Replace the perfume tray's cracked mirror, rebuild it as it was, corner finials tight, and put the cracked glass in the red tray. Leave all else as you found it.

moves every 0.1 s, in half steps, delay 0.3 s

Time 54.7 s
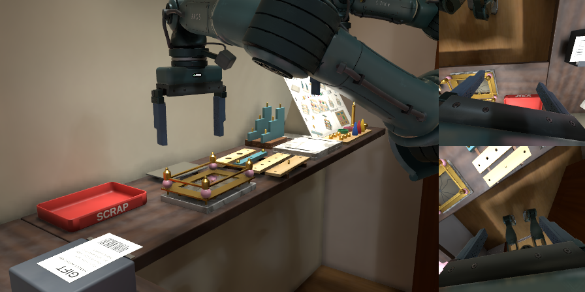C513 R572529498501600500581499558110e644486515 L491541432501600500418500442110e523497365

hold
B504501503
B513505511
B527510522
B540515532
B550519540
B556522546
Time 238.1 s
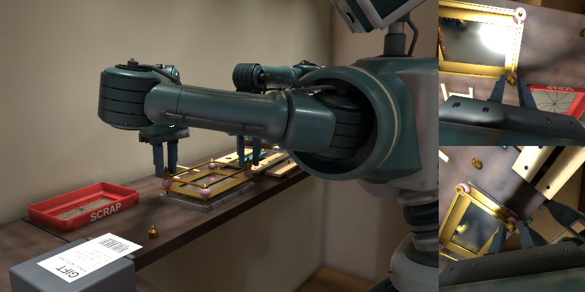C513 R521573493500600500589500545026e566524554 L472571476499600500449500414027e470518401

R500500500500384498500e498502498 L500502500502384500500
R500500500500384498500 L500502498502384500500
R500500500500384500500 L500500500502386500500e502488500
R500500500500384500500 L500498500502384498500
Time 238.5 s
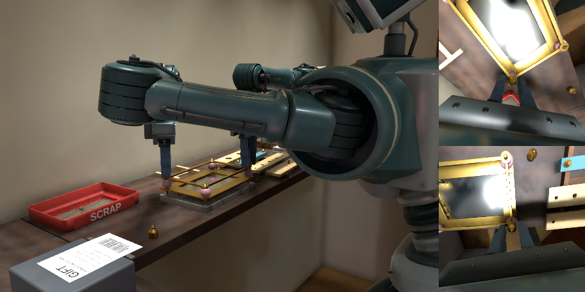C513 R521573493500600500527500596026e566526554 L472572476499600500530500404027e471516401

R500500502500396500483 L500498502502394500483
R500500500500446500500 L500500498500446500500
R500500500500506500500 L500500500500508500500
R502500498500564500500 L500500500498564500500e500500500
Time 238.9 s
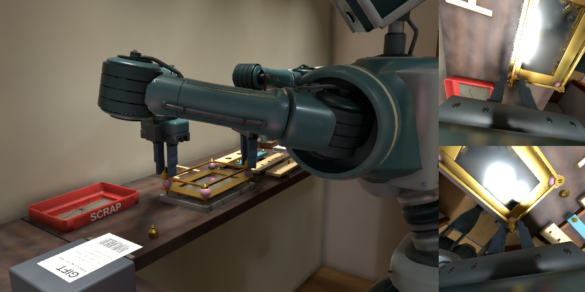C513 R521573493501600500449500586025e565527554 L472572476500600500589501455021e471515401

R502500498500598500500 L500500500498598500500
R500500498500614500500 L500500500498612500500
R500500498500618500500 L500500500500614500500e500504498
R500500500500616500500 L500500500498614500500
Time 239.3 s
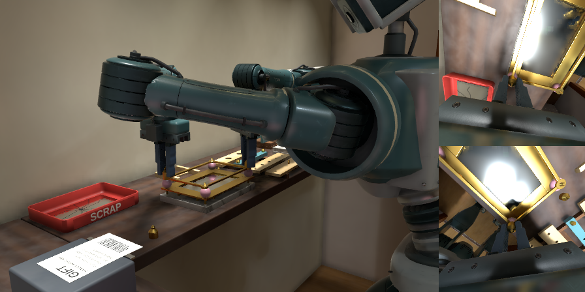C513 R521573494500600500478500598016e566527554 L472572476499600500570500429017e471515401

R500500500500616500500 L500500500498618500500
R500500500500616500500 L500500500498618500500
R500500500500618500500e502484500 L500500500498616500500
R500500500502616500500 L500500500498614500500
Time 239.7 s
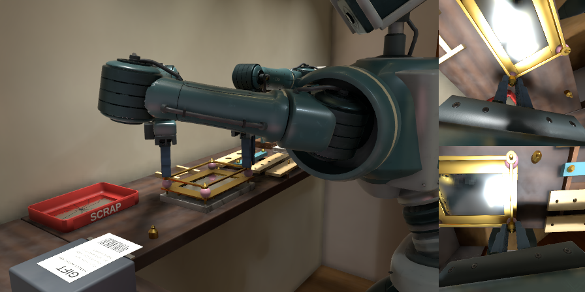C513 R521573493501600500557500582016e566525554 L472572476499600500495500400017e471517401

R502500500502616500500 L500500500498616500500e500500502
R502500500502616500500 L500500500498616502500
R502500500500614500500 L500500500498616502500
R502498500500614500500 L500500500498616502500
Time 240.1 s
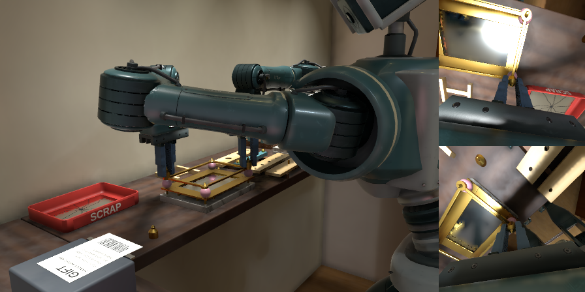C513 R521573493500600500599500512016e566523554 L472572476500600501423501436017e470519401

R502498500500616500500 L500500500498616502500e498504504
R502498500502618500500 L500500500498616502500
R504498500502616500500 L500500500498616502500
R504498500500616500500 L500500500498616502500e500504500
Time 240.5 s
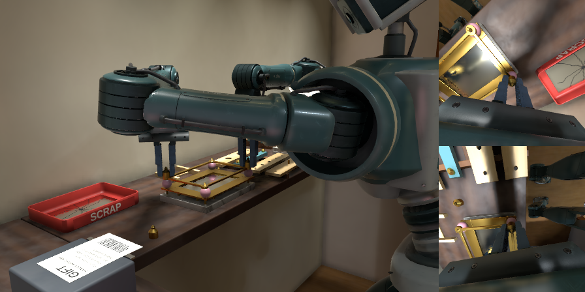C513 R521573493500600500576500435016e566520554 L472572476500600500401500514017e470520401

R504498500500616500500 L500500500500616502500
R504498500500616500500 L500500500500616502500
R504498498500614498500 L500500500500616502500e500500500
R504498498500614498500 L500500500498616502500
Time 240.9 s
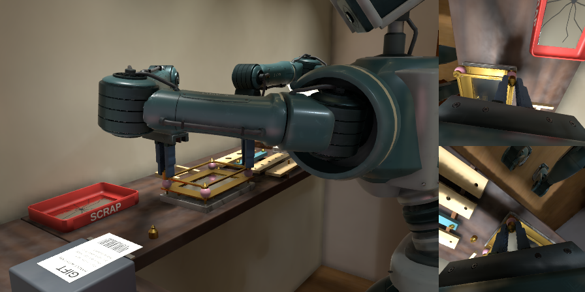C513 R521573494500600500503500400016e567518554 L472572476500600500443500582017e470521401

R504498498500614498500 L500500500498616502500
R504498498500616498500 L500500500498616500500
R504498498500616500500 L500500500498616500500
R504498498500614500500e501474494 L500500500498614500500e502500500
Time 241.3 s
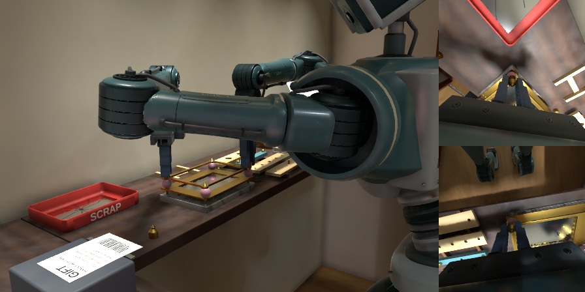C513 R521573494500600500429500430016e567515553 L472572476499600500523500597017e470522401

R502498496500608500500 L500500500498608500500
R502498496500570500500 L500500500500570500500
L500498500500528500500
hold
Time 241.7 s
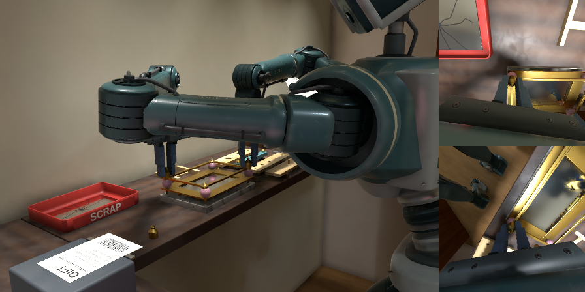C513 R521573494500600500400500504016e568511552 L472572476500600500586500551017e470523401

hold
R500500500500500500500
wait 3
R502498498500484500510 L500498500500484502510
R502498496500464500509 L500498500500464502500
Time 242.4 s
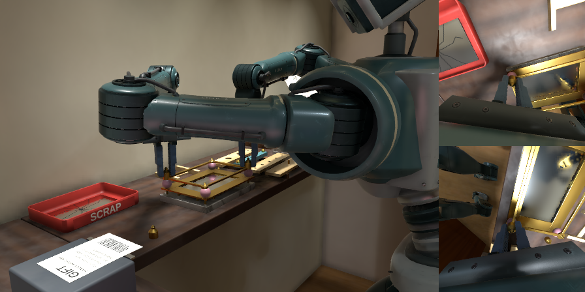C513 R521573494500600500401500517016e568510552 L472572476500600500592500540017e470523401

R502498498500432498500 L500500500500434500500
R500500500500406498500 L500502500502408498500
R498500500500394500500 L500502500502394500500e502492496
R500500500500390500500 L500500500502390500500
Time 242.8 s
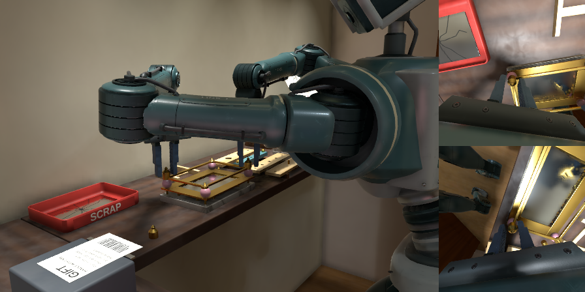C513 R521573493501600500400501491025e568511552 L472571476499600500579501561027e470523401

R500498500500390500500 L500498500500390500500
R500500500498392500500 L500500500500392500500
R500500500498392500500 L500500500502392500500e500494502
R500500500500390500500 L500500500502390500500
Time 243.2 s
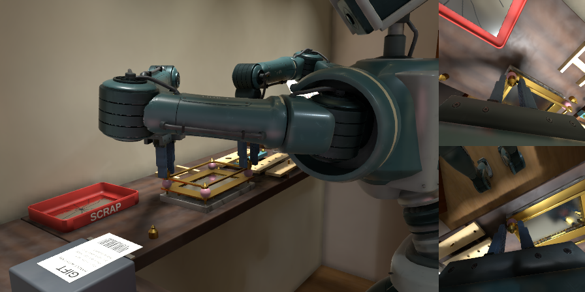C513 R521573493501600500435501424025e567515553 L472571476499600500514500599027e470522401

R500500500500390500500 L500500500502390500500
R500502500500390500500 L500502500502390498500e502490498
R500500500500390500500 L500500500502392498500
R502500500500392500500e500506502 L500498498500392500500
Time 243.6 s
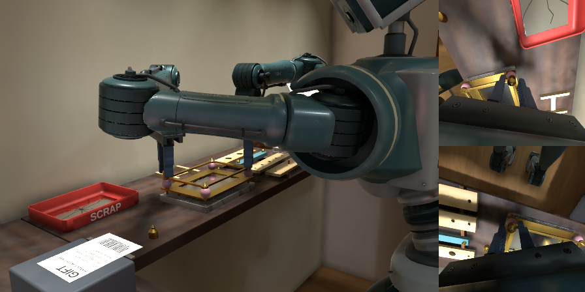C513 R521573493501600500507500400025e567518553 L472572476499600500440499580027e470522401

R500500500500390500500 L500500500500390500500
R500500500500392500500 L500500500502390500500
R500500500500392500500 L500502500502392500500
R500500500500390500500 L500500500502392498500e502490498
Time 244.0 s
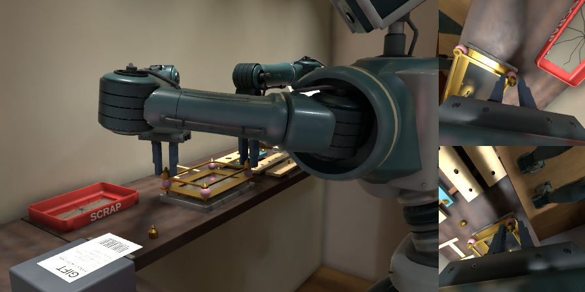C513 R521573493500600500576500435025e566520554 L472571476499600500401499514027e470520401

R500500500500390498500 L502500500502392498500
R500500500500390498500 L500498500500390500500
R500500500498392500500 L500500500500390500500
R500502502498392500500 L500500500502390500500
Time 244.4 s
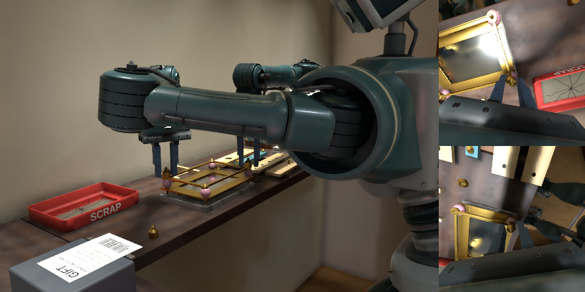C513 R521573493500600500600500507025e566523554 L472572476500600500419500441027e470518401

R500500502500390500500 L500500500502390500500e502490498
R500500498500392500500 L500500500502392500500
R500500498500390500500 L500500500502390500500
R500500500500390500500 L500500500502390500500e502490500
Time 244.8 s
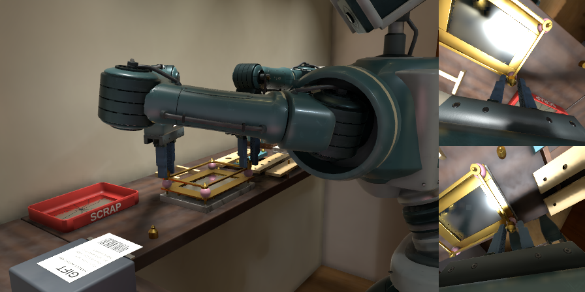C513 R521573494500600500566500575025e566525554 L472572476499600500485500401027e470518401

R500500500500390500500 L500500500502390500500
R500500500500398500500e500500500 L500500500502398500500
R500500500500434500500 L500500500500434498500
hold
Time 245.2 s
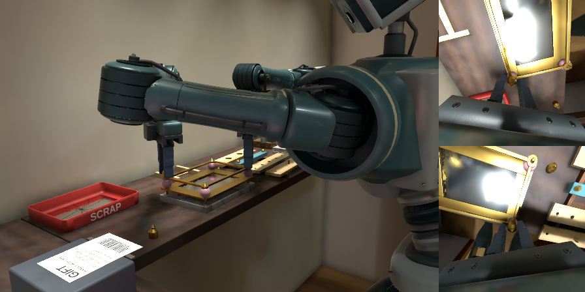C513 R521573493500600500493500600025e566527554 L472572476499600500559500420027e471516401

R500500502500496500500 L500500500500496500500
hold
R500500500
hold
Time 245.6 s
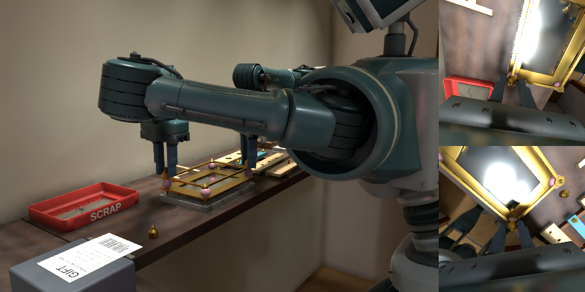C513 R521573493500600500465500594025e566527554 L472572476500600500580500440027e471515401

hold
hold
L500502500
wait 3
R500500500500500500474 L500500500500500500473
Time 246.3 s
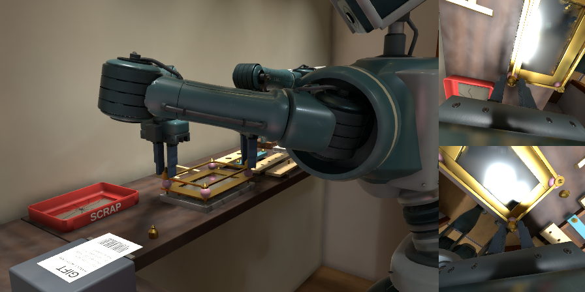C513 R521573493500600500465500594025e566527554 L472572476500600500580500440027e471516401

hold
hold
hold
hold
hold
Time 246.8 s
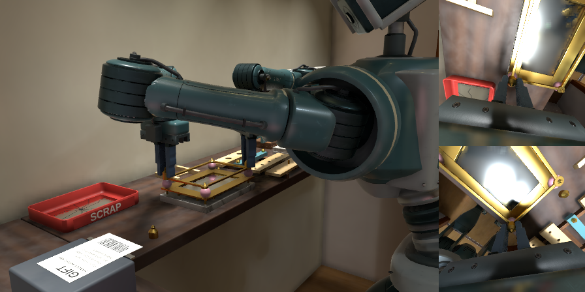C513 R521573494500600500465500594016e566527554 L472572476500600500580500440017e471516401

R500500498500520500500 L500500500500522500500
R500500498500558500500 L500500500500558500500
R500500498500586500500 L500500500500584500500
R500500500500594500500 L500500500498594500500
R500500500500596500500 L500500500498598500500
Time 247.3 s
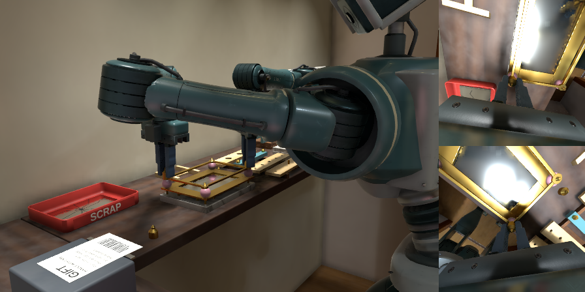C513 R521573494500600500482500598016e566526554 L472572476500600500568500426017e471516401

R500500500500596500500 L500500500498596500500
R500500500500598500500 L500500500498596500500
R500500500500588500500 L500500500498588500500
R500500502500564500500 L500500500498564500500
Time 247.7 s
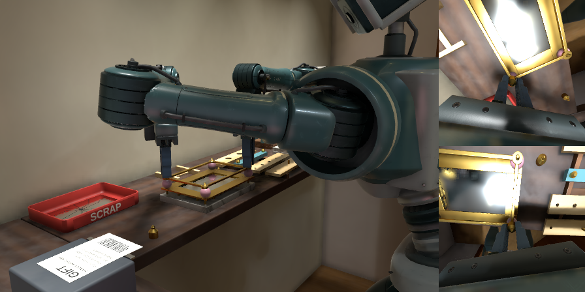C513 R521573493500600500548500588016e566525554 L472572476500600500506500400017e470519401

R500500502500542500500 L500500500500542500500
R500500502500534500500 L500500500500534500500
R500500502502534500500 L500500500500532502500
R500500502502534500500 L500500500500532502500
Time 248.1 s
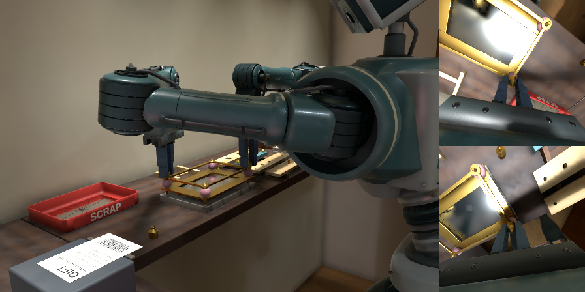C513 R521573493500600500584500555016e566524554 L472572476500600501459501409017e470520401

R500500502500532500500 L500500500500532500500
R502500502500532500500 L500500500498532500500
R502500502500532500500 L500500500498532500500
R500500500500532500500 L500500500500532500500
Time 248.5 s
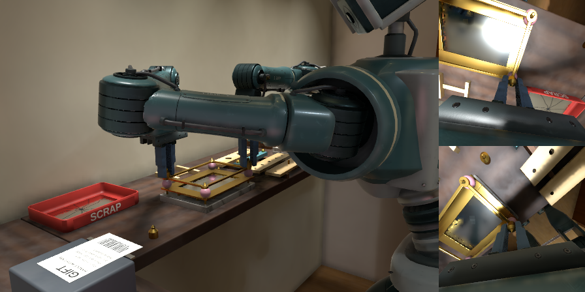C513 R521573493500600500594500534016e566524554 L472572476500600501439501421017e470521401

R500500500500532500500 L500500500500534500500
R500500500500532500500 L500500500500534500500
R502500500500532500500 L500500500500532500500
R502500500500532500500 L500500500500532500500
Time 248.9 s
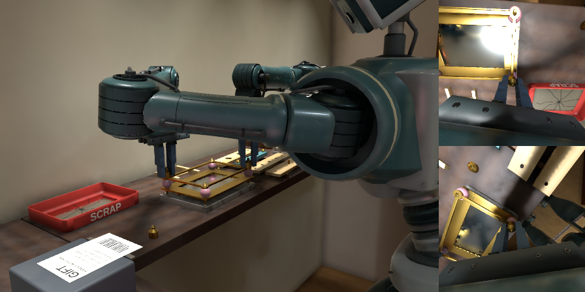C513 R521573493500600500599500511016e566524554 L472572476500600501422501437017e470522401

R502500500500532500500 L500498500498532502500
R500500500500492500500 L500500500500492500500
hold
hold
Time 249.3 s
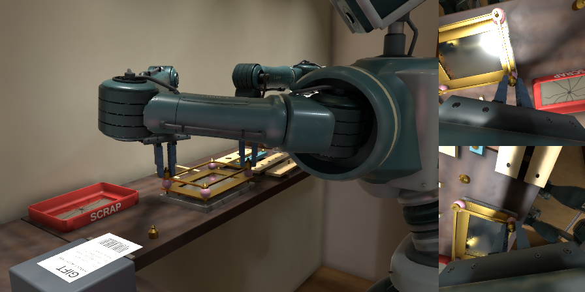C513 R521573493500600500599500488016e566523554 L472572476500600500410501457017e470522401

hold
hold
R500500500500538500500 L500500500500538500500
R500500500500578500500 L500500500500576500500
R500500500500596500500 L500500500500596500500e500500500
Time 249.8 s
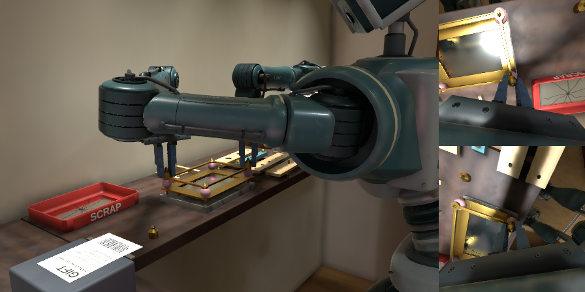C513 R521573493500600500600500497016e566523554 L472572476500600500414500449017e470522401

R500500500500598500500 L500500500500598502500
R502500500500598500500 L500500500500598502500
R502500500500598500500 L500500500500598502500
R502500500500598500500 L500500500500598502500
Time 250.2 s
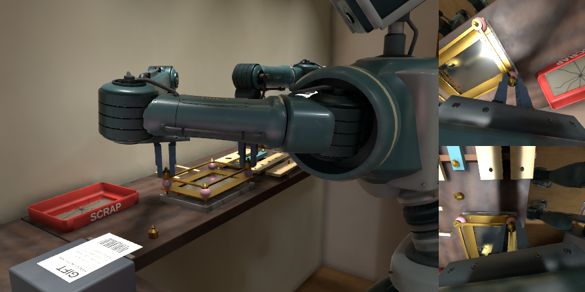C513 R521573493500600500585500448016e566522554 L472572476501600501400501498017e470523401

R502500500500598500500 L500500500500600502500e500502500
R502500498500598500500 L500500500500598502500
R502500498500592500500 L500500500500592502500
R502500498500560500500 L500500500500560502500
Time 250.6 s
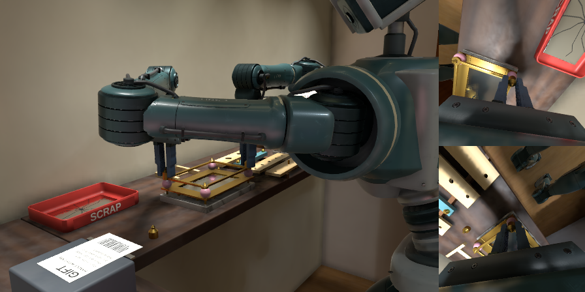C513 R521573494500600500532500405016e566520554 L472572476501600500422501563017e469524401

L500500500502524502500
hold
hold
R502500498500502498516 L500500500500502500515
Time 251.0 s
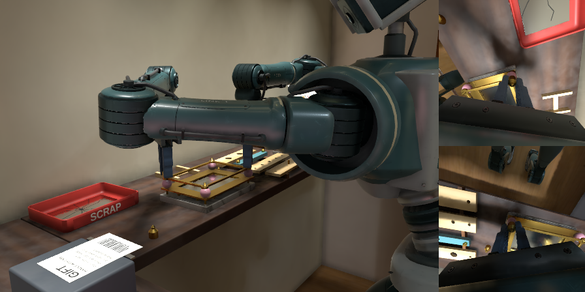C513 R521573494500600500481500402016e567519554 L472572476501600500463500593017e469525401

hold
hold
hold
R500496500 L500496500
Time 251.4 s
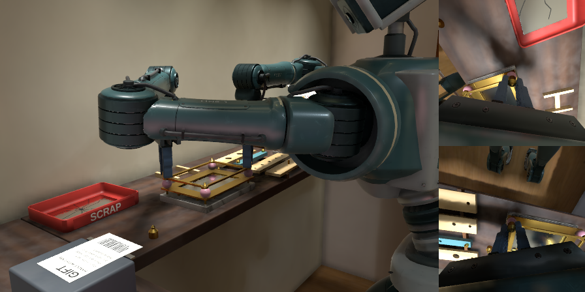C513 R521573493500600500480500402022e566519553 L472572476501600500465500594026e469525401

R500480500 L500482500
R500462500500498502500 L500462500500498500500
R498448502500492502500 L500446496500492500500e504468496
R495446509498480500500 L498444486500480500500e505468487
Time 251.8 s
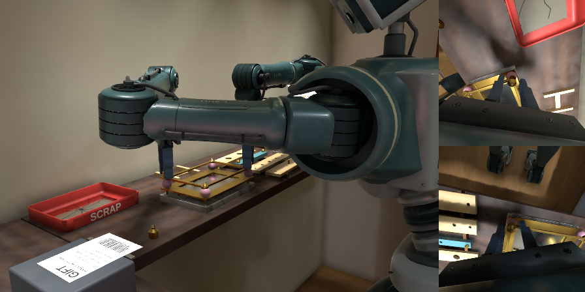C513 R521572493501600500479500402032e567518553 L472571476501600500465500594032e470525401

R487470524500448498500 L500472462500448500500
R476500537500416500500 L499504440500418500500
R471520543500400500500 L498524428500400500500
R471524545500396500500e507522511 L500526426500396498500
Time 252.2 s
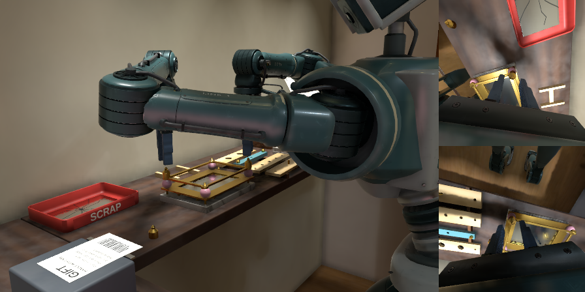C513 R520562495500600499490499400032e568515553 L472561474501600501455500589032e470520398

R473524547500394500500 L500526426500394498500
R471524547500394502500 L500526426500394498500e524506425
R471524547500394502500 L500526426500394498500
R471524545502396502500 L500526426500396498500
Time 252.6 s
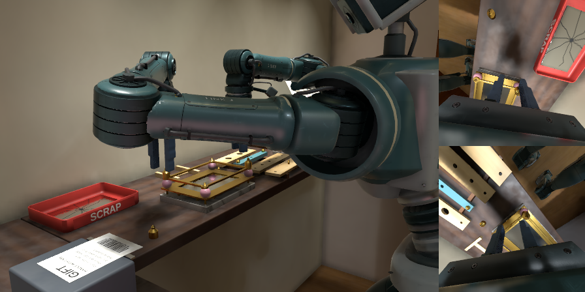C513 R514566504500600500557499418032e569520556 L472566459500600501408500539032e473523383

R471524545502396500500 L500526426500396498500
R473526545500396500500 L498526428498396500500
R473528545500400500500 L498524430498400500500
R476532539500410500500 L499526438500410500500
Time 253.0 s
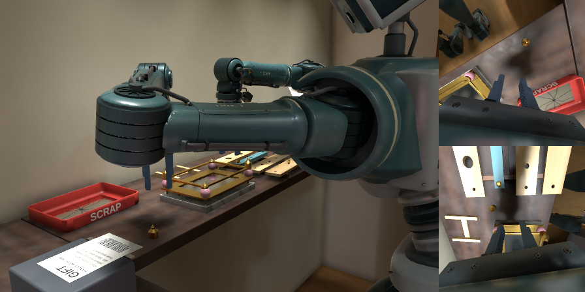C513 R508571513500600500598500479032e569525557 L472571444500600501406500465032e480526367

R483536526500438502500 L501528454500436500500
R492536515500466502500 L499530474500464500500
R497524506 L499520490500486498500
R498508500502496500500
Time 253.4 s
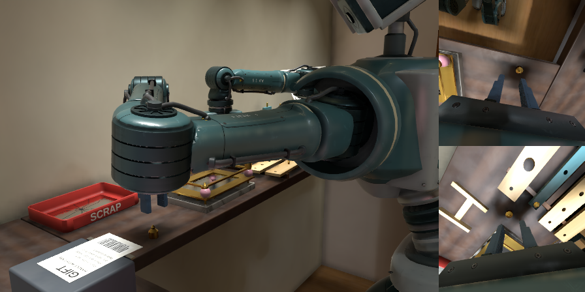C513 R503577522500600500590500544032e569529557 L472577430500600500449500414032e487529356

hold
R502498500500500500500 L500500500500500500500
hold
R500500500
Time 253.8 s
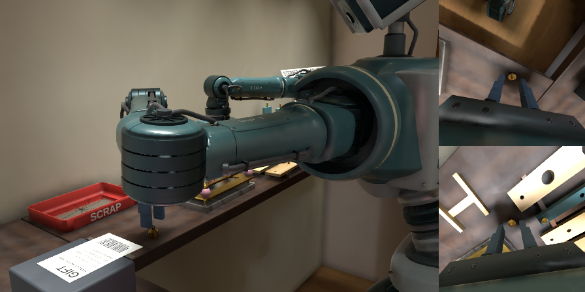C513 R502581523500600500585500553032e569530557 L472580428500600500459500409032e488529355

hold
hold
R498510502 L500508500
R498518502 L500518500
R498524502 L500524500
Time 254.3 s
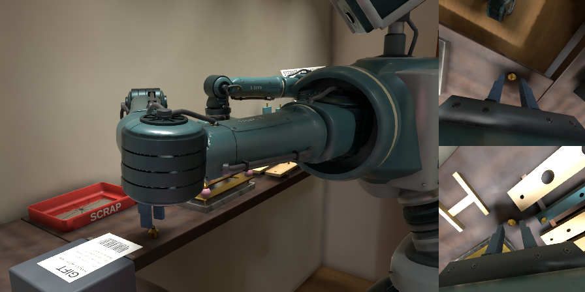C513 R502581523500600500585500552032e569530557 L472580428500600500459500409032e488529355

R498524500 L500524500
R498522500 L500520500
R500518500 L500518500
hold
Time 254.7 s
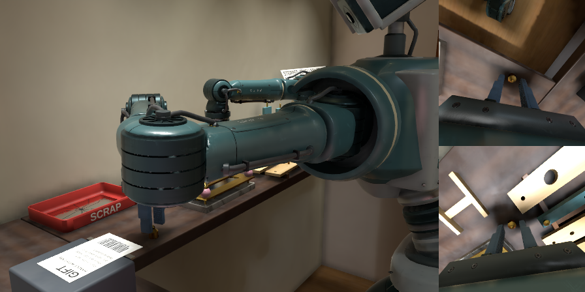C513 R502585523500600500585500552032e569532557 L472584428500600500459500409032e488530355

L500504500
R500500500
R500500500500500500468 L500500500500500500468
hold
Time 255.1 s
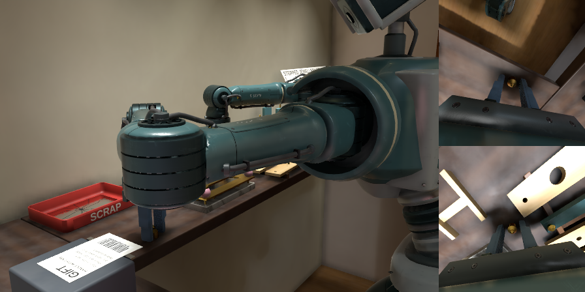C513 R502588523500600500585500552032e569533557 L472586428500600500459500409032e488530355

hold
hold
hold
hold
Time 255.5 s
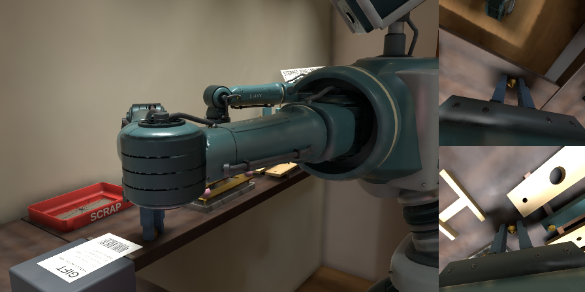C513 R502588523500600500585500552017e569533557 L472587428500600500459500409018e488530355

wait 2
R500484500 L500480500
R500464500500498500500 L500458502500498500500
R500446496500488500500 L507440511500488500500
R497440490500474500500 L519436526500472500500
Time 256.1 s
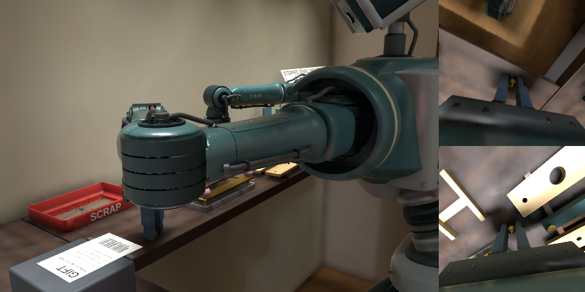C513 R502587523500600500585500552016e569533557 L472585428500600500459500409017e488530355

R492444479500444500500 L538440552500444500500e467474546
R489450469500418500500 L556450572500420500500e455466567
R488452465500404500500 L566456585500406500500
R488452465500402500500 L566458587502402498500
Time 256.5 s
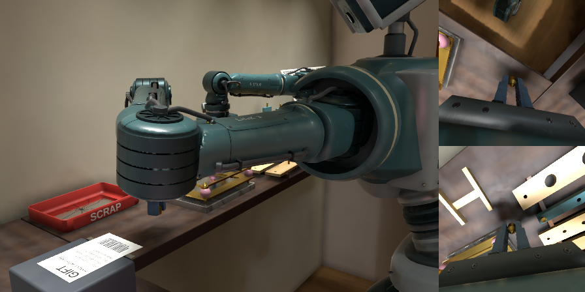C513 R501575521500600500573500569016e568527556 L475573433500600500479500402017e485527359

R490456467500408500500 L562458584502406498500
R491464471500418500500 L556464574502414498500
R492480479500440500500 L542484556502436500500
R494498487500462500500 L526506533502460500500e492486537
